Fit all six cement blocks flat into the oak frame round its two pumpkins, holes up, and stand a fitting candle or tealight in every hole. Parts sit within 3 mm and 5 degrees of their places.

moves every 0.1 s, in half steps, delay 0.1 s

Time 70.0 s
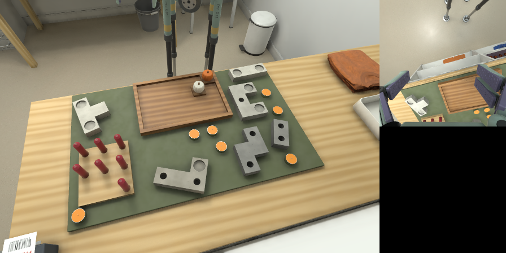C558 R454610448500600500600500496120e426592522

hold
B504501500
B516502500
B531504500
B545505500
B553506500
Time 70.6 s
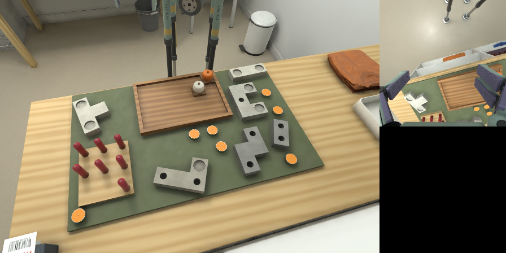C558 R455610439500600500600500496120e427592516

B556507500
B553507500
B547506500
B537505500
B524503500
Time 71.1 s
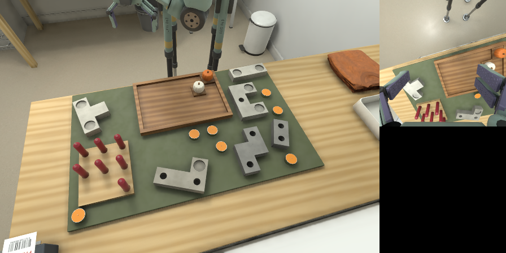C558 R457610410500600500600500496120e429592487

hold
hold
hold
hold
hold
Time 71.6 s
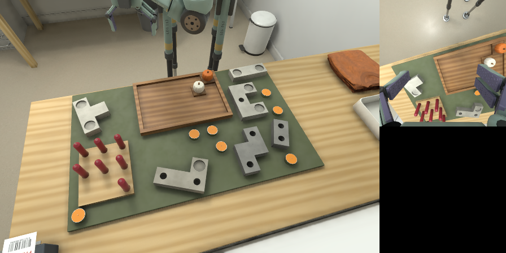C558 R457610407500600500600500496120e430592481

hold
R502500502500500500460
R510504501500504500460
R525508503500508500460e497502496
R548516507500514500460e497504492
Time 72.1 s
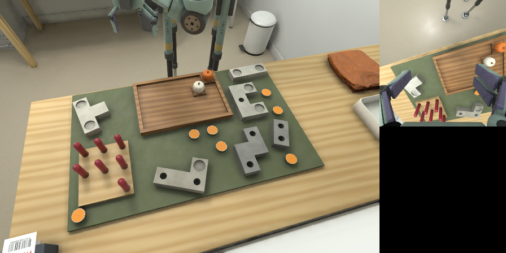C558 R459611407500600500600500494112e430592481

R570526510500522500460e499500490
R593534513500530500466e499496482
R609538515500534498500e497494468
R617544516500536498500e497494452
R619548515500538498500e494500426
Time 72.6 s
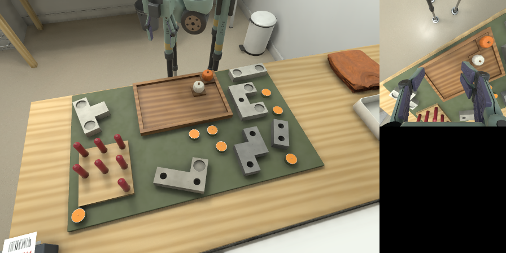C558 R479618409499600500596501473072e429592476

R617548516502538498500e494506400
R617548516502538498500e504498388
R619548515500538498500e520486386
R622548517500538498500e535482374
R620548517500538498500e551484359
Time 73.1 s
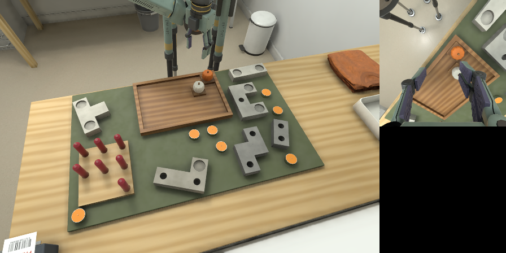C558 R514633414499600500578501438066e431589451

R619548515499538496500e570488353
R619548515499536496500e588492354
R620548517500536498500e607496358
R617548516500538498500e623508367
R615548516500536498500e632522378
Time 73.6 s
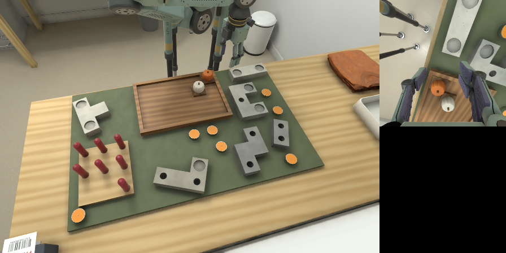C558 R546646419499600500552501415066e454585412

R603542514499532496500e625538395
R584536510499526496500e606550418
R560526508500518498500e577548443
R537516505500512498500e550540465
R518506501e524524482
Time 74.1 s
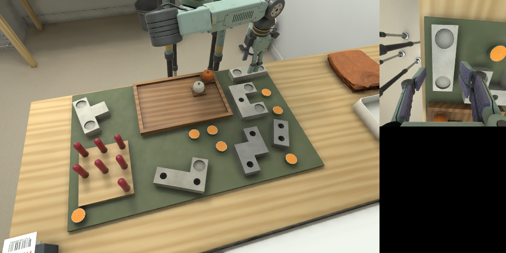C558 R568656423499600501530501405066e485594387

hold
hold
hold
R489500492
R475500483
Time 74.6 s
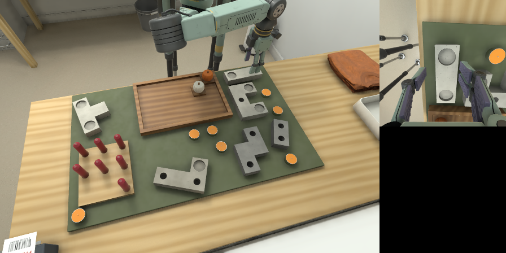C558 R569656423500600500529500404066e487597385

R469500480
R473500482
R484500488
hold
hold
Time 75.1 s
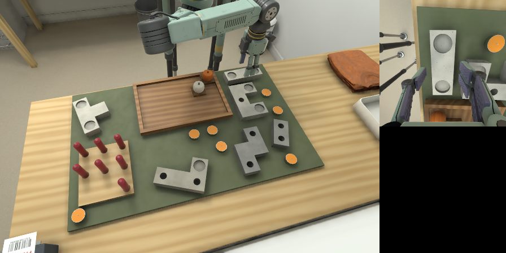C558 R563656418500600500529500404066e479600387

hold
hold
R500512500
R498522500
R498528500
R500530500
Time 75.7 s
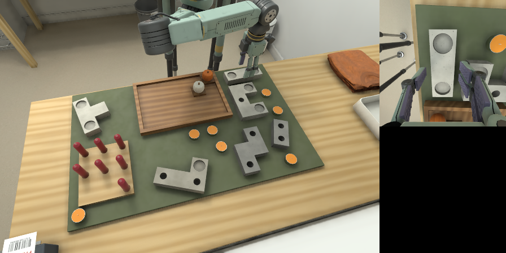C558 R563658418500600500529500404066e479600386

R500526500
R500518500500500500475
R500510500
hold
R500502500
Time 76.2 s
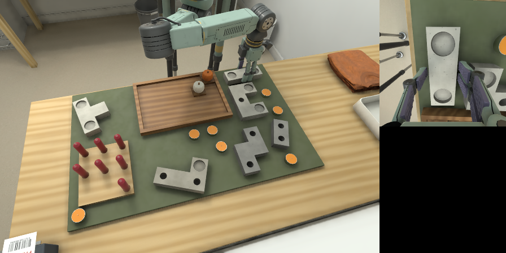C558 R563664418500600500529500404059e479603385

hold
hold
R500492500
R498478498500498500500
R493456493500492500500
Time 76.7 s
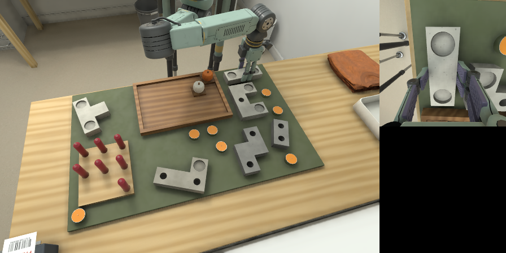C558 R563664418500600500529500404053e479602386

R486440486500482500500
R479428477500470500500
R469430470500460500500
R462440461500452500500e462514514
R460456457500446500500e455504523
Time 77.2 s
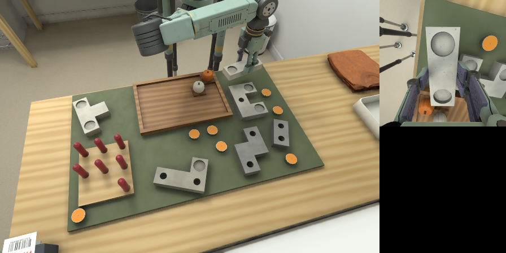C558 R558648413500600500549500413053e473603388

R457474456500442502500e452496529
R457488456498442500500e450496533
R457496456498444500500e447488540
R455498456500442500500e451492539
R458498458500442500500e459496536
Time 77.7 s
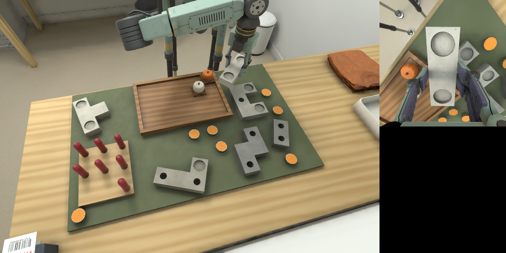C558 R547642401500600500587500450053e459603396

R458498458498444500500e461496536
R458498458498444502500e468496531
R458500458500444502500e470494531
R462508461500450500500e475508522
R469518470498460500500e478512517
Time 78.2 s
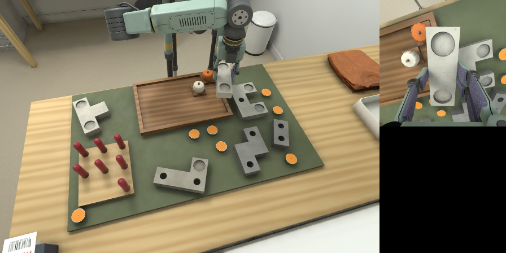C558 R535643389500600501600500502053e449603405

R481532478498472500500e484504516
R488542488500482500500e488506512
R495542495
R498536500
R500524502
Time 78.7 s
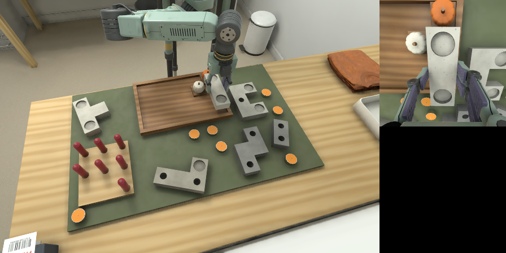C558 R530652384500600500597500525053e444606408

R500514502
R500504500
hold
hold
hold
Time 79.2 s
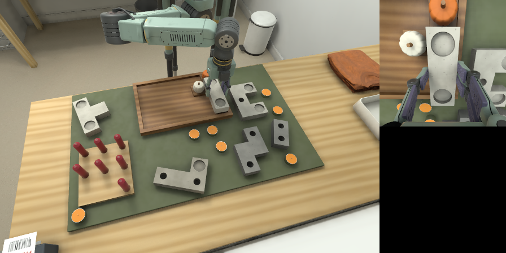C558 R530657384500600500597500525053e444608408

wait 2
R502502500500500502500
R502504500
R500506500
R500506502
R500508500
R500508500
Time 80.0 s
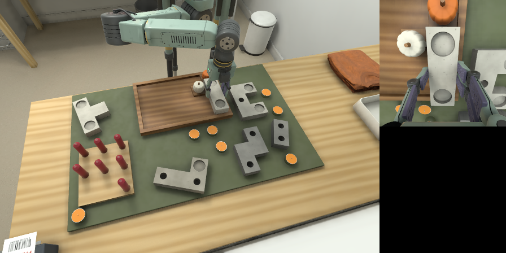C558 R530658384499600500597501525053e444609407

R500508500
R500506500
hold
hold
hold
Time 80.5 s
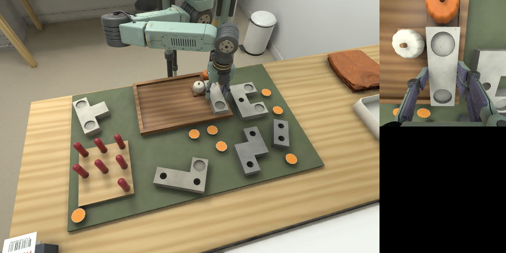C558 R530661384499600500597501525053e444610407

R500500502500500500510
R500500502500500500508
hold
hold
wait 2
R500488500
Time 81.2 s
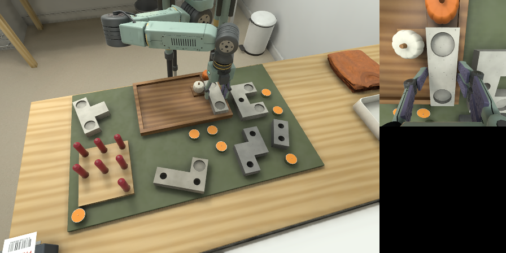C558 R530661384499600500597501525061e444610407

R500474498
R502468498
R507472495
R522484485500504500500
R541496474500510500505
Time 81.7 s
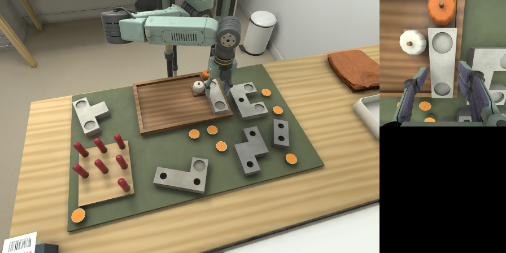C558 R531655384499600500597501525061e445607407

R563500459500514500500
R581500446500518500500
R594500438498522500500
R598500434498522498500
R600502433498522498500
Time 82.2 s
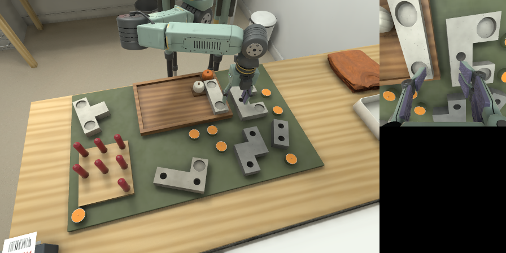C558 R547654373499600501599501513066e463603393

R603502431498522498500
R601504431498522498500
R598506434498522498500
R585506444498520498500
R572506451498516498500
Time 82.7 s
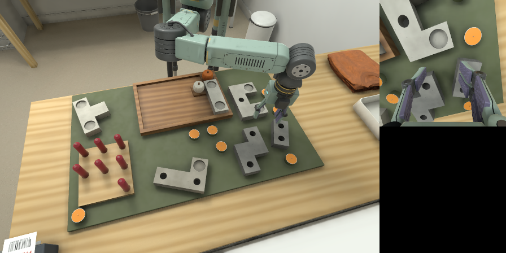C558 R576655354499600501599501490066e492602382

R548504467498510498500
R529504480498508498500
R513502490
hold
hold
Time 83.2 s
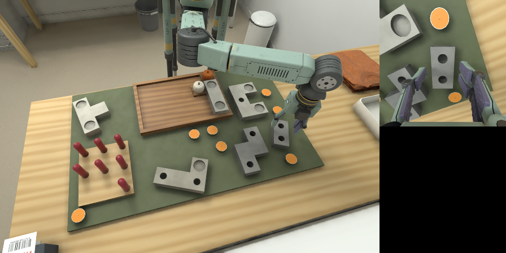C558 R588656346499600501598501480066e505604379

hold
R500510500
R500522500
R498530500
R498532500
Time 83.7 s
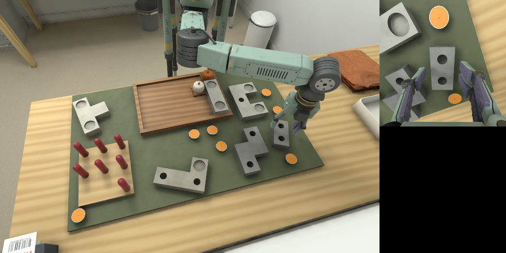C558 R588658346500600500598500480066e505605379

R500526500
R500516500500500500475
R500510500
R500506500
hold
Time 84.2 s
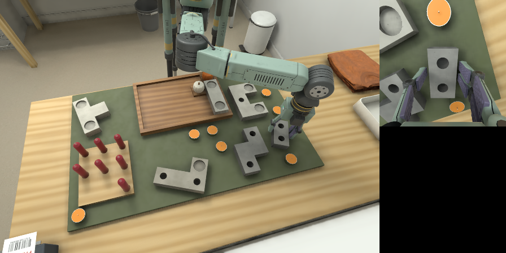C558 R588664346500600500598500480060e504607378

hold
hold
hold
R500490500
R498480500
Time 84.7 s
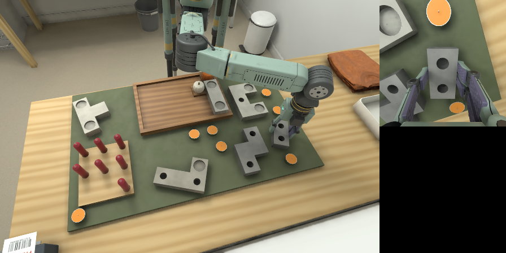C558 R588664346500600500598500480052e504608378

R490460501500502500500
R476444503500506500500
R454440504500514500500
R432446506500520500500e441462523
R412460508500526500500
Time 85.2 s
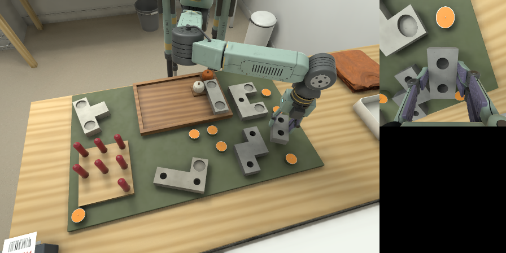C558 R583654346500600500597500475052e500602380

R396478511500530500500
R391492511502530500500
R391498511502530500500
R388498510500532502500
R391498511500532502500e413520539
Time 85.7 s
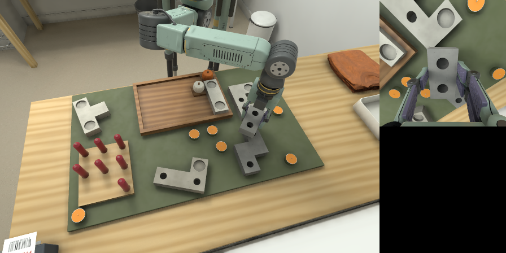C558 R559649348500600500588500453052e475597390

R389500512502532500500e413528543
R390504510502532500500
R388504510500532502500
R391506511500532502500
R389510512502532500500
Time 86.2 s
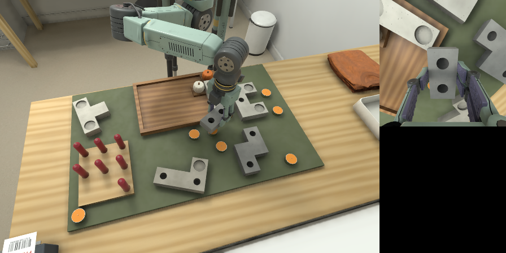C558 R525649351500600500568500426052e452600403

R391510511502532500500
R392510509500532502500
R394510511500530502500
R396512511500530502500
R404512510500526500500
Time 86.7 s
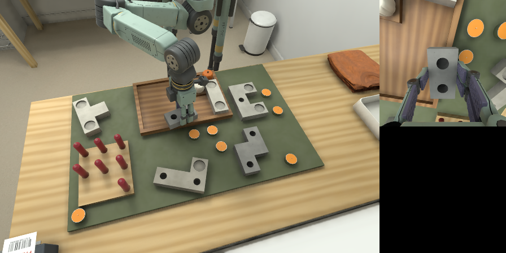C558 R495652354500600500542500409052e436603422

R422510507500522500500
R446510506500516502500
R472510502500508502500
R490506499
R496504501
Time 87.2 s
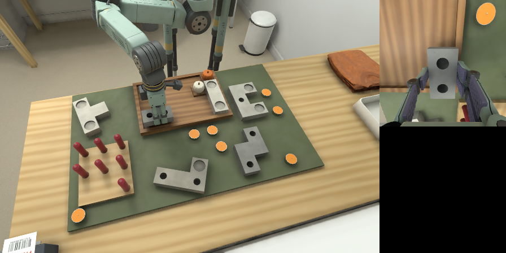C558 R477656356500600500525500403052e430605432

hold
R500500500500502500500
hold
hold
hold
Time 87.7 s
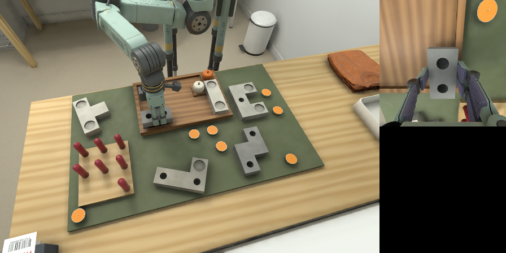C558 R476657356500600500524500403052e430606433

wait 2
R500502502
R500506502
R500508500
R500508500
R500508500
R500506500
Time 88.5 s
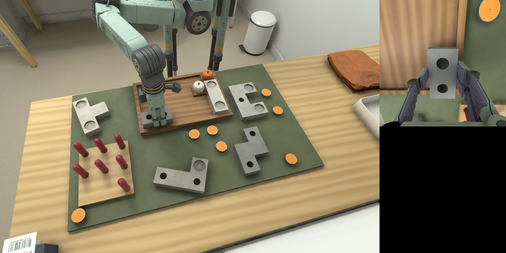C558 R476659356500600500524500403052e429607433

R500506500
R500508500
hold
hold
hold
